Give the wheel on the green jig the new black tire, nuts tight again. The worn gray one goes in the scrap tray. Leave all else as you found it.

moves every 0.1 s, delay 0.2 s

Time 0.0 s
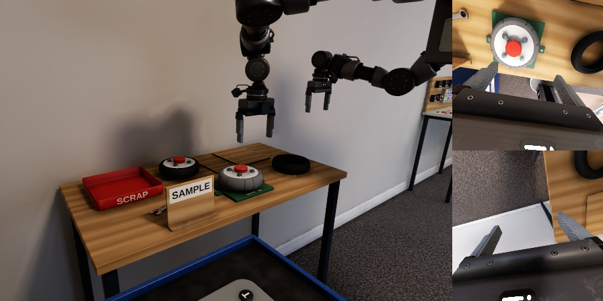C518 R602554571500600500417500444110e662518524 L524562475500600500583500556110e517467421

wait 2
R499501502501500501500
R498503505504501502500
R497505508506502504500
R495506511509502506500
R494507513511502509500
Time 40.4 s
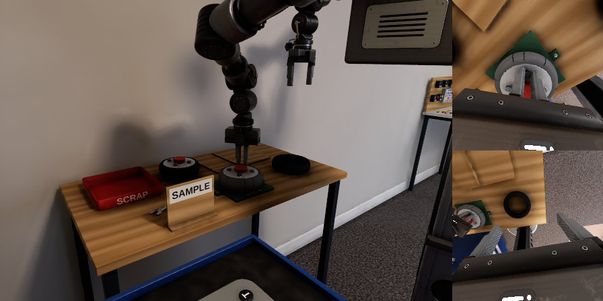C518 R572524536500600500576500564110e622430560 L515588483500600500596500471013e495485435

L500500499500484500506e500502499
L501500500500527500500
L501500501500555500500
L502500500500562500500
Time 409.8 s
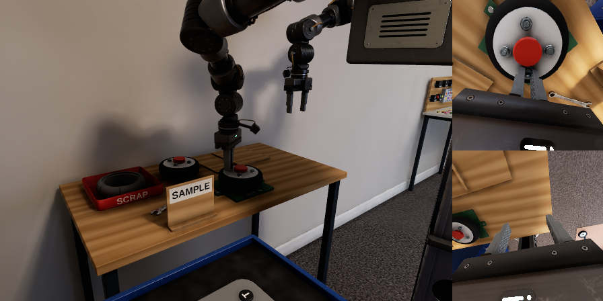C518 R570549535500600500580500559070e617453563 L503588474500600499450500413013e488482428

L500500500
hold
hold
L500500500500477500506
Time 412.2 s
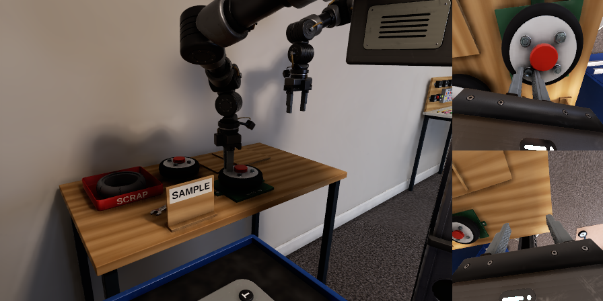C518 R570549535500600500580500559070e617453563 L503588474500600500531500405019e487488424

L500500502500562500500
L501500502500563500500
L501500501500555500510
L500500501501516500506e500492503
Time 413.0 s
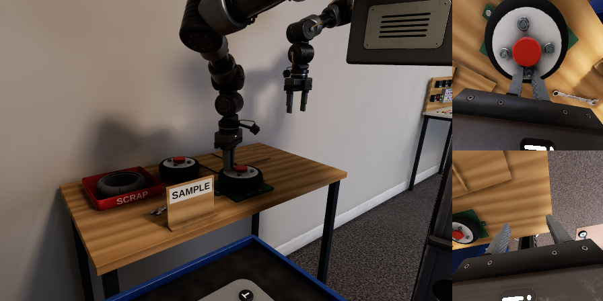C518 R570549535500600500580500559070e617453563 L503588475500600500453500412019e488481428

L500500498500445500491
L500500500500483500500
L501500502500527500500
L501500502500555500500e502483512
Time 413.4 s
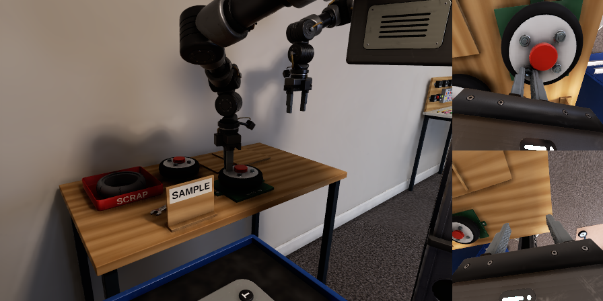C518 R570549535500600500580500559070e617453563 L503588474500600500536500407013e487488424

L501500502500561500500
L501500502500562500500
L501500501500554500510
L500500500501516500506
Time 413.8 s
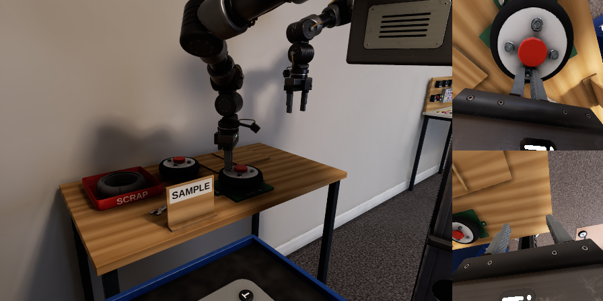C518 R570549535500600500580500559070e617453563 L503588474500600500479500402013e487483427

L499499499501473500500
L499500498500445500500e497513490
L499500498500438500500
L500500499500438500500
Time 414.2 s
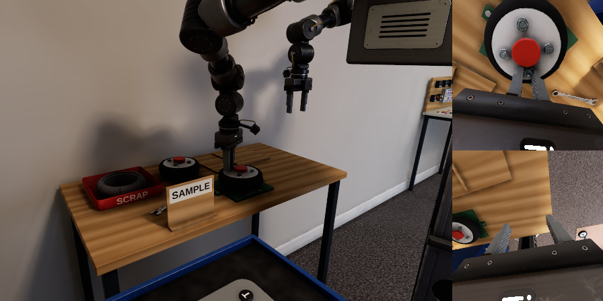C518 R570549535500600500580500559070e617453563 L503588474500600500462500408019e487482428

L500500499500445500491
L500500500500484500500
L500500501500527500500
L500500502500555500500e501483511
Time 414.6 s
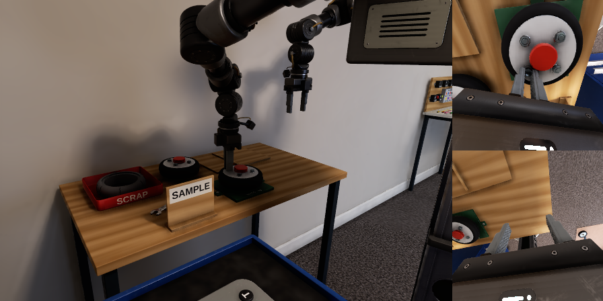C518 R570549535500600500580500559070e617453563 L503588474500600500536500407013e487488424

L500500502500562500500
L501500502500562500500
L501500502500558500500
L501500501500539500500
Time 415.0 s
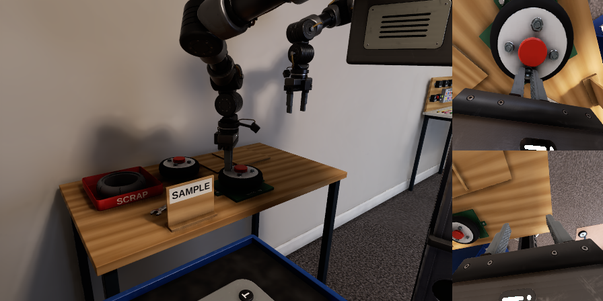C518 R570549535500600500580500559070e617453563 L503588474500600500469500405013e487483427

L500500500501517500500
hold
hold
hold
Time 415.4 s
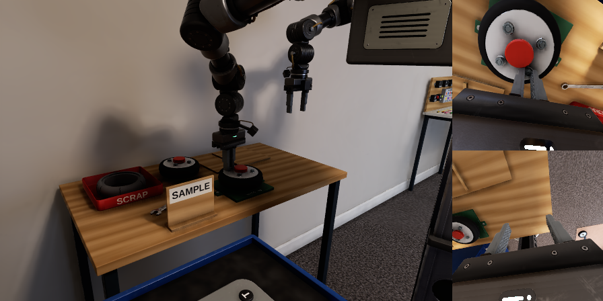C518 R570549535500600500580500559070e617453563 L503588474500600500431500428013e488480430

L500500500500477500506
L500500500500454500500e498511493
L499500499500440500500
L499500498500439500500
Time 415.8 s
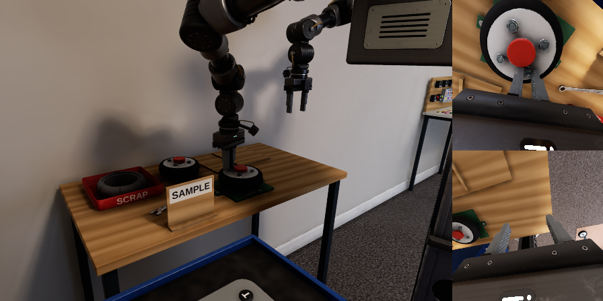C518 R570549535500600500580500559070e617453563 L503588475500600500445500417019e488480429

L500500498500439500500
L500500498500447500491
L500500500500484500500
L500500501500527500500e501490507
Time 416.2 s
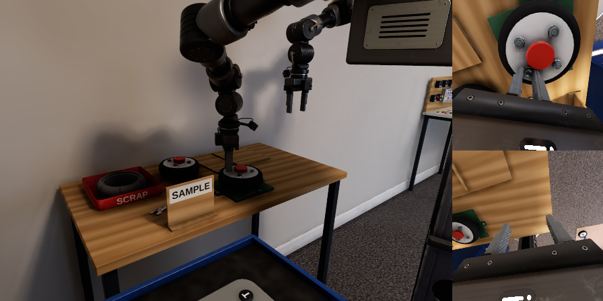C518 R570549535500600500580500559070e617453563 L503588474500600500523500403019e487487425

L500500502500555500500
L500500502500561500500
L500500502500562500500
L500500501500554500510
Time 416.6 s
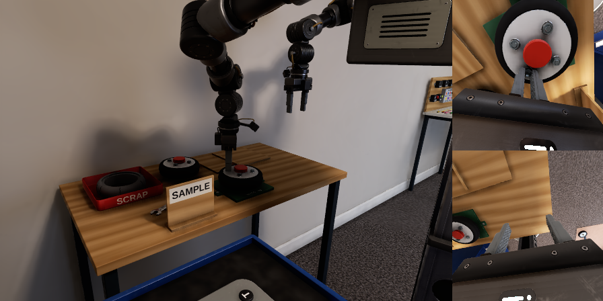C518 R570549535500600500580500559070e617453563 L503588474500600500489500401013e487485426

L500500501500516500506
L500500500500473500500
L500500499500446500500e497513491
L499500498500439500500
